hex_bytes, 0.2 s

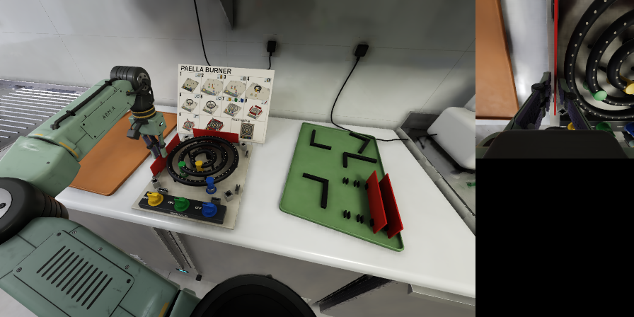R -274 409 472, 1 100 0, 98 0 -21, 13. Base. Head 11 43. Camera 488, 0 68 73, 100 0 0

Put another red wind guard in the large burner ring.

800800800800800800E43800800800800800
